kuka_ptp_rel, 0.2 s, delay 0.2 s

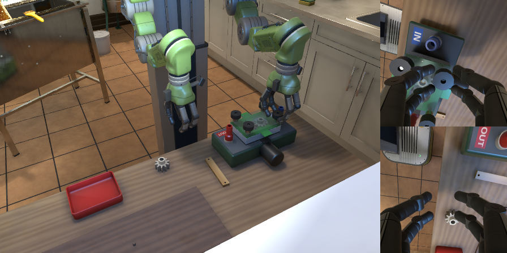R joints 4 -33 65 86 105 164 91, 395 -220 979, 0 0 -100, 98 18 0, 34, tips 18 -25 147, 18 25 146, -18 25 146, -18 -25 147. L joints -17 2 56 56 62 -150 -84, 521 58 995, 0 0 -100, 96 28 0, 27, tips 19 22 146, 18 -21 147, -18 -21 146, -18 21 146. Torso joints 799. Base. Camera 1087 -517 1548, -71 34 -61, 45 89 -3

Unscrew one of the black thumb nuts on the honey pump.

R: PTP_REL {A1 -0.01, A2 0.28, A3 -0.62, A4 0.28, A5 0.22, A6 -0.23, A7 0.23}
R: GRIP(34.9)
L: PTP_REL {A1 0.06, A2 0.45, A3 -1.03, A4 0.51, A5 0.04, A6 0.09, A7 -16.29}
L: GRIP(12.9)
L: SET_thumb({thumb_x 0.0, thumb_y -3.5, thumb_z 0.0})
L: SET_index({index_x 0.0, index_y 3.0, index_z 0.1})
L: SET_middle({middle_x 0.0, middle_y 3.0, middle_z 0.0})
L: SET_ring({ring_x 0.0, ring_y -2.4, ring_z 0.0})
SET_torso({t1 1.4})
